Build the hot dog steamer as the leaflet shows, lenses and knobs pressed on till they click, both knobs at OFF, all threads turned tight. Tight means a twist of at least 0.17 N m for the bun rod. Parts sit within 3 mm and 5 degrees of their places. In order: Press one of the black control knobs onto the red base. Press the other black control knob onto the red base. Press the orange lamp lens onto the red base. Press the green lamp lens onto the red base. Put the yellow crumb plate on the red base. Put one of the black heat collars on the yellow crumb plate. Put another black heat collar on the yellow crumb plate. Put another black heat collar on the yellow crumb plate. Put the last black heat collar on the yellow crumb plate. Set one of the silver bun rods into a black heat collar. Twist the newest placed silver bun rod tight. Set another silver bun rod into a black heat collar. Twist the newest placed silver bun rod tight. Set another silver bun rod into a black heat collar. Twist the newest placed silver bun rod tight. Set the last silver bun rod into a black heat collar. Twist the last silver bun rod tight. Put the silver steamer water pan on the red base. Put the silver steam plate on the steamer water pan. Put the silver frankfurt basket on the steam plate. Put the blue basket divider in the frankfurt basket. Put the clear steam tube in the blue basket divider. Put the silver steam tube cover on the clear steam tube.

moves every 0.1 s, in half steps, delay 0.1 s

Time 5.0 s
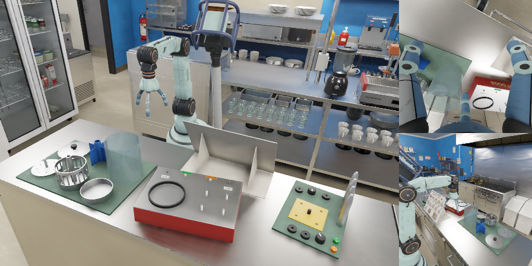C531 R444648561500600500586500449142t500418647i571541647m429541647e475594642

hold
R500496500
R500486500e500488500
R500474500e502474501
R500464500e502462501
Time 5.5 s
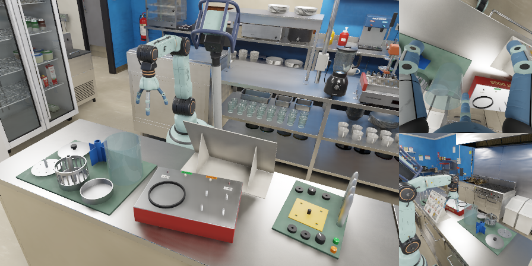C531 R444646561500600500586500449142t500418647i571541647m429541647e475594642

R500456500e500460500
R500448500e501460498
R500452500e501460498
R500456500e500460500
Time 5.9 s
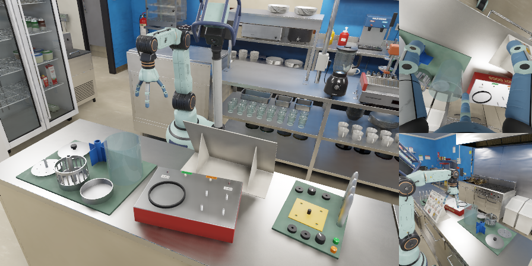C531 R444636561500600500586500449142t500418647i571541647m429541647e475585642

R498458499e500460500
R499458497e500460500
R501460498e500458500
R500456500e502456501
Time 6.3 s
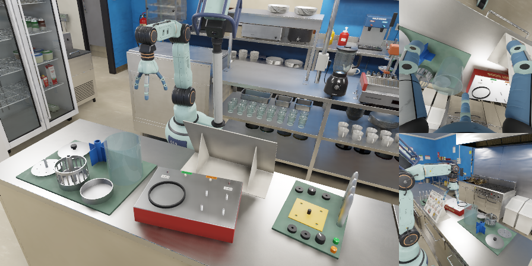C531 R444626560500600500586500449142t500418647i571541647m429541647e475577641

R500456500e502456501
R498460499e502456501
R498460499499500502500e502454501
R500456500e502452504
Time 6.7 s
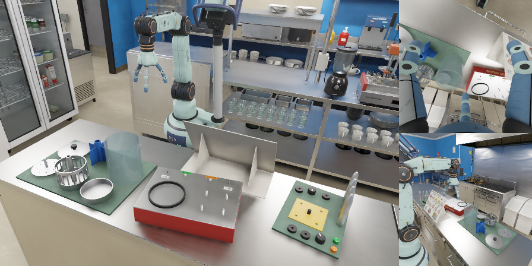C531 R444617560500600500586500449142t500418647i571541647m429541647e475567641

R500460500e502452501
R500464500e500452500
R499474497e502454501
R500486500501500498500e501468498
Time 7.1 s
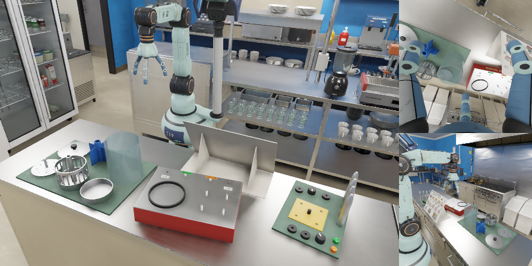C531 R444608561499600499586500449142t500418647i571541647m429541647e475557642

R501498503
hold
hold
R502494501
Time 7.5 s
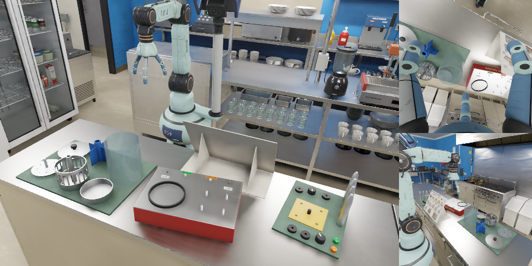C531 R444608561500600500586500449142t500418647i571541647m429541647e475552642

R498498496
R502502494
R518508498500504500500
R538518497500506500500
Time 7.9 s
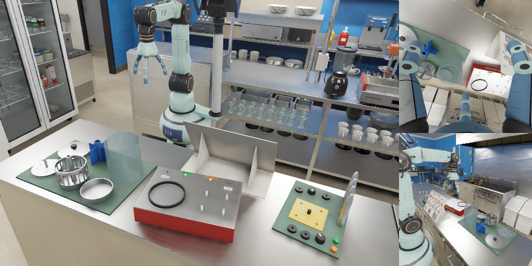C531 R445608560500600500586500449142t500418647i571541647m429541647e475553642

R562530491500510500500
R578540488500514500500
R589544486501516498500
R589546486499516497500
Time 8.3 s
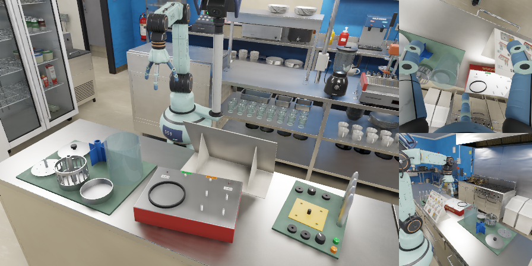C531 R459616558499600500581501441142t500418647i571541647m429541647e475553644

R587546487498514499500
R581540488498512499500
R559528492499510497500
R536518493501508498500
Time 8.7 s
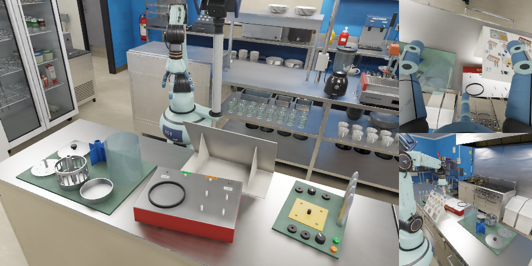C531 R477625556499600500575501433142t500418647i571541647m429541647e473553643

R515508496
hold
hold
hold
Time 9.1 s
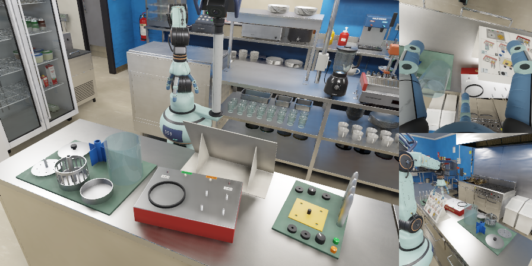C531 R480627555500600500573501432142t500418647i571541647m429541647e473553641

B500501500
B500503500
B501506501
B502509502
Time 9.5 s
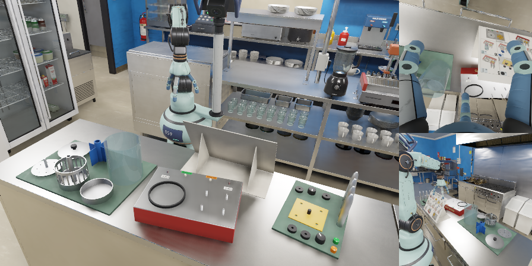C531 R481626555500600500573500432142t500418647i571541647m429541647e474553641

B502512502
B502515502
B502518502
B503520503
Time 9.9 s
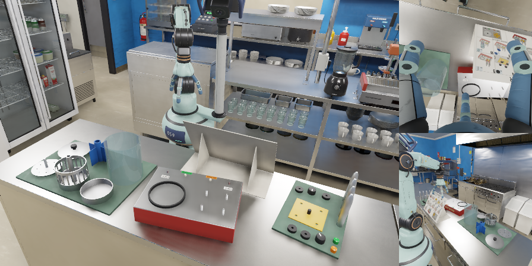C531 R485626551500600500573500432142t500418647i571541647m429541647e477553638

B503522503
R500500500 B504525504
B504527504
B504530504
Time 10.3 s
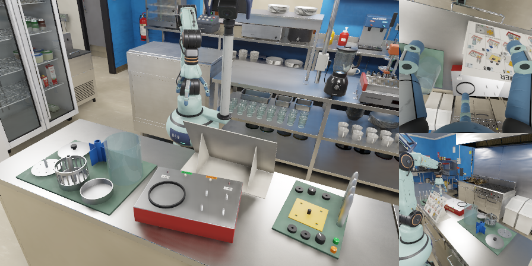C531 R494626545500600500574500433142t500418647i571541647m429541647e485553632

B504531504
B505532505
B505534505
B505537506
